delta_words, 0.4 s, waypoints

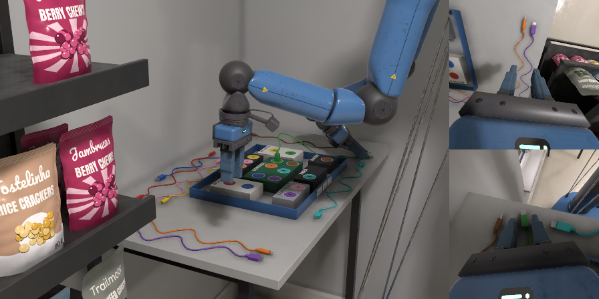R 458 648 1837, 74 67 -4, -6 0 -100, 33. L 12 479 1218, -5 100 0, -49 -3 -87, 32. Base. Camera 1468, 0 33 95, 100 1 0

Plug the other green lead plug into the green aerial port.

R down 1 near 1 cw 1 close 33 L right 0 B500500500
